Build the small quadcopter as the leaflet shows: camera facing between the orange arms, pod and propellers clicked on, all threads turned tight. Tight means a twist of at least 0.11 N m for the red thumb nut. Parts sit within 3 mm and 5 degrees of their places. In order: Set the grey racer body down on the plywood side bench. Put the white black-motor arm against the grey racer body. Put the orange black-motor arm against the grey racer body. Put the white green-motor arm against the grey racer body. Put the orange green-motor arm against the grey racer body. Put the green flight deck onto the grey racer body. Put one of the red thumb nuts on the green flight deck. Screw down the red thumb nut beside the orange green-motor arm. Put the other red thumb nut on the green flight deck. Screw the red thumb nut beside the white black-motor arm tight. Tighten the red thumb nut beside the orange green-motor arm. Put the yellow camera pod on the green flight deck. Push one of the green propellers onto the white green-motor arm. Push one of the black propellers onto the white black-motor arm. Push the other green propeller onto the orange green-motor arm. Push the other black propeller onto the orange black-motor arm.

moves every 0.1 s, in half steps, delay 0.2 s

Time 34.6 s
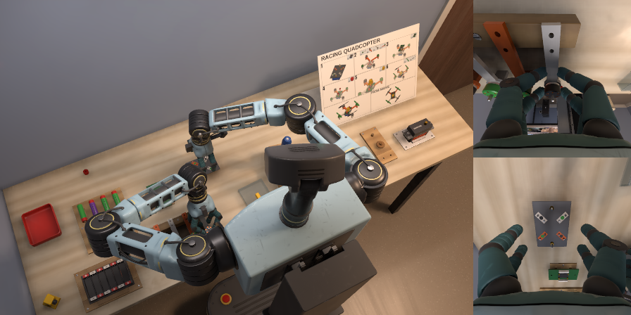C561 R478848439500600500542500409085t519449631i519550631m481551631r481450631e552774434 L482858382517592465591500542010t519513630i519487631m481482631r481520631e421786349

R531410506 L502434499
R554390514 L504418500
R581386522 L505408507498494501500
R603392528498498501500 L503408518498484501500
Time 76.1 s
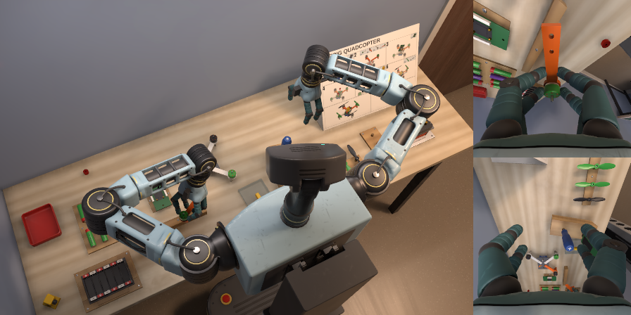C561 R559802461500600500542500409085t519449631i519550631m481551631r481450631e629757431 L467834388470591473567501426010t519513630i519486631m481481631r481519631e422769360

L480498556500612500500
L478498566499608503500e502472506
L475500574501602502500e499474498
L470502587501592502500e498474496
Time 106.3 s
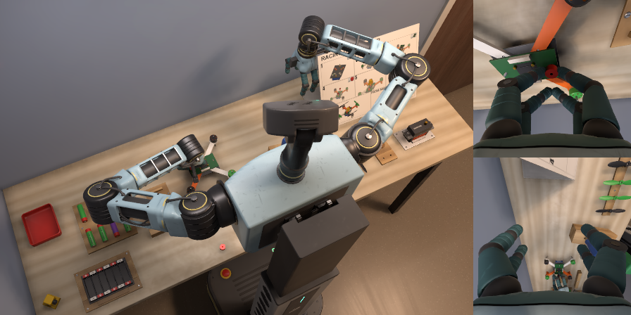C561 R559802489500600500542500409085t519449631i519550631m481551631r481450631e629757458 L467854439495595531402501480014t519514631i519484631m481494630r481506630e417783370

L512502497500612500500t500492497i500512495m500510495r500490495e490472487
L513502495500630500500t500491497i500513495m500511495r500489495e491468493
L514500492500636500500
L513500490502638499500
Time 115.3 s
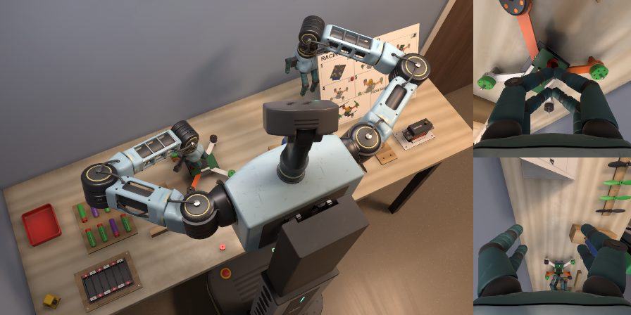C561 R559802489500600500542500409085t519449631i519550631m481551631r481450631e629757458 L471850439508599515412500548000t519509630i519494629m481493629r481507630e417772377

L499506498
L499508498
L499510498
L502512499
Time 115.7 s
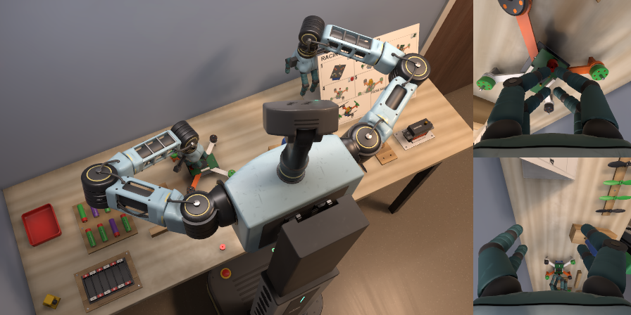C561 R559802489500600500542500409085t519449631i519550631m481551631r481450631e629757458 L471851439508599515412500548004t519510631i519490631m481490631r481510631e417773377

L502512499500504500500
L503514497500522500500
L505514496500548500500
L509514490500584500500
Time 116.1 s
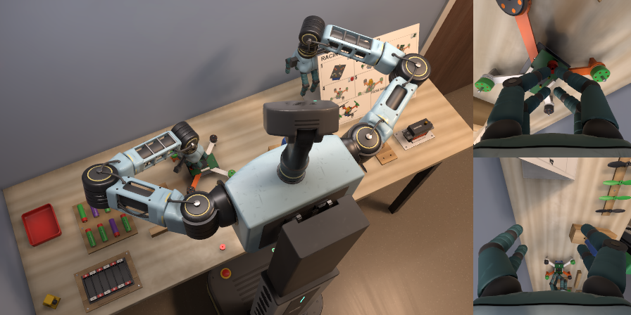C561 R559801488500600500542500409085t519449631i519550631m481551631r481450631e629757459 L471851439508599515414500551004t519511631i519491630m481490631r481510631e417773377

L510514487500614500500i500498501
L508512483499632498500e502492510
L507512480501640497500i500498502e504490514
L502512480501642497500
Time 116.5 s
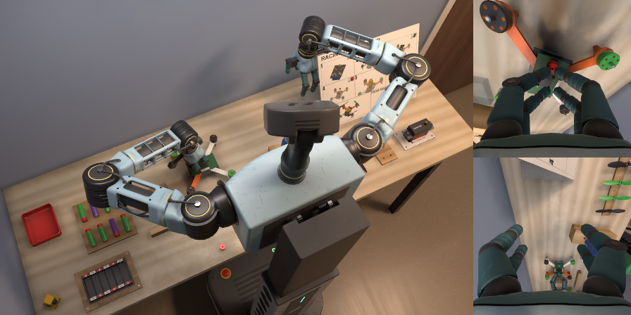C561 R559802489500600500542500409085t519449631i519550631m481551631r481450631e629757459 L472852437513599509445500584004t519510631i519490630m481490631r481510631e417772378

L500512478501642497500
L495512478499642498500t500500501
L491512480498642496500
L488512481497644497500i500498503
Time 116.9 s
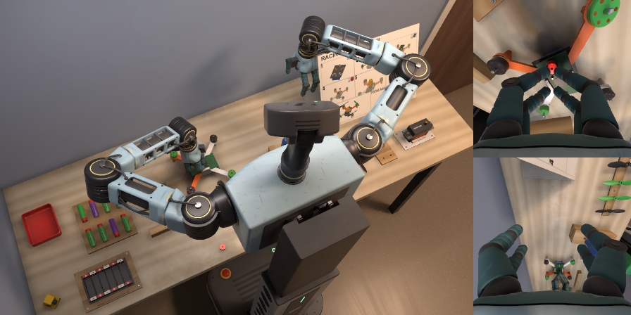C561 R559802488500600500542500409085t519449631i519550631m481551631r481450631e629757459 L473851434515599496523500597004t519510631i519490630m481490631r481510631e419770382

L485514485497644497500e514496529
L482514488499644498500t500501501e514490529
L479514492499642498500e512492523
L479514496497642499500e511494521
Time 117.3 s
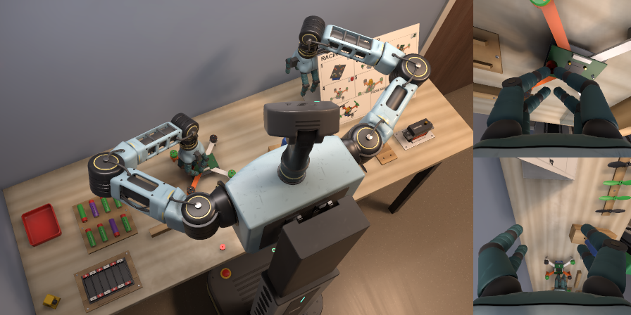C561 R559801488500600500542500409085t519449631i519550631m481551631r481450631e629757459 L470851431506599485591501541004t519510631i519490631m481490631r481510631e421769386

R498500501 L478514500497642499500t500501500e514496522
L480514504496644500500t500501500
L482514508496644500500
L485514511496644500500
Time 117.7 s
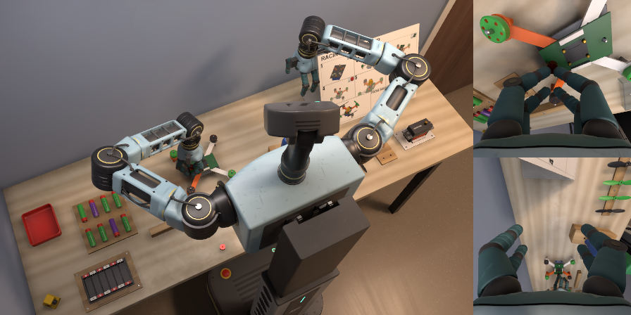C561 R559802488500600500542500409085t519449631i519550631m481551631r481450631e628757459 L467851431494599485596501472004t518510631i519491631m481490631r481510631e422767389

L488514514496642500500
L494514516496642502500t501500500i500496502
L496514517498642501500i500495502e503486507
L501514517498644501500e501480502
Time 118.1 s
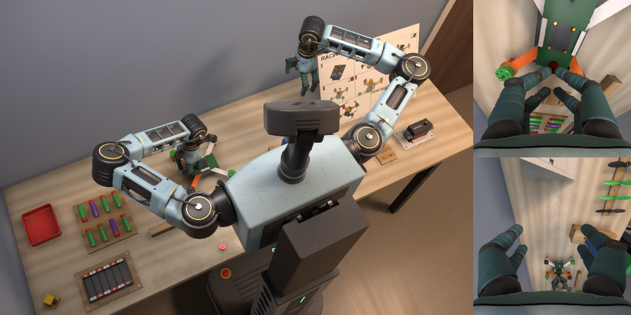C561 R559802489500600500542500409085t519449631i519550631m481551631r481450631e629756459 L464851434484599495536501407004t518511631i519492631m481490631r481510631e422765390

L503514516498640501500t501499500i500494503
L505514513499620503500
L506512508499594503500i500494503
L504506505499558503500i500493503
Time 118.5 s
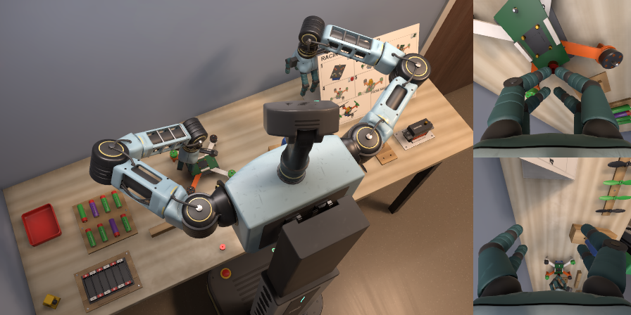C561 R559802489500600500542500409085t519449631i519550631m481551631r481450631e629757459 L464851437484599506466501406004t519511631i519491631m481490631r481510631e422761389

L503502501t500498501
L501500497i500493503
Li500493503
Lt500499500
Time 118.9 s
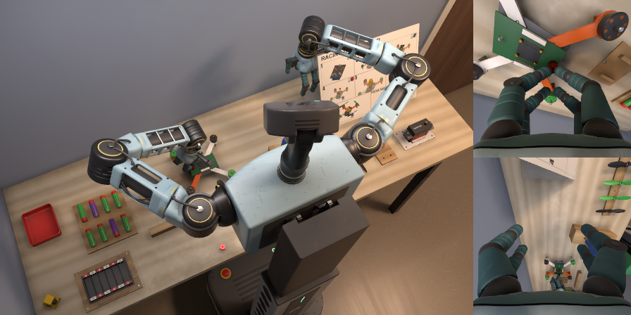C561 R559802489500600500542500409085t519449631i519550631m481551631r481450631e629757459 L465851438486599510437500422006t519511632i519489632m481490631r481510631e422760388

Li500499500
Lt500499499i500504498
hold
Lt500506499i500498498m500494500r500506500
L502500499t500507500
L501496497t500508500i500496499
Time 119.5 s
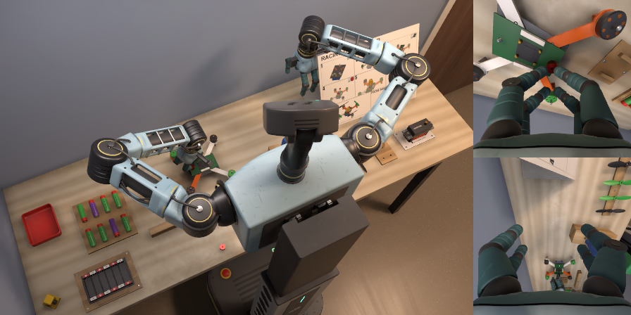C561 R559802489500600500542500409085t519449631i519550631m481551631r481450631e629757458 L465851438486598511437499422007t519510631i519487632m481490631r481510631e422760388

L501492497t500504500i500498499
L498490496500490500500t499500500
L498492494500468500500t500499500
L496494491500434500500
